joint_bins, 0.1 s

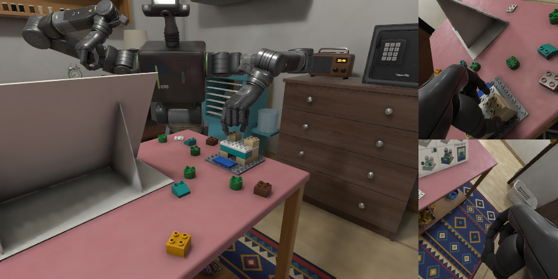R joints 150 60 -83 141 103 -113 107, 357 -239 234, 0 0 -100, 87 -50 0, 0, tips 17 41 104, 20 52 106, 7 44 62, -10 43 56, -22 42 51. L joints 119 68 -99 106 108 -56 -21, 534 255 83, 0 -1 -100, -58 82 -1, 27, tips 15 -18 124, 15 -76 125, 6 -43 74, -10 -42 63, -21 -39 59. Torso joints 102. Base. Camera 1223 197 317, -93 -3 -36, -3 100 0

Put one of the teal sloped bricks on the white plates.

128 128 128 128 128 128 128 0 128 128 128 128 128 128 128 128 130 128 127 130 129 127 130 135 121 123 122 130 129 131 76 128 130 128 128 127 127 128 128 128 128 128 128 128 128 129 128 128 128 128
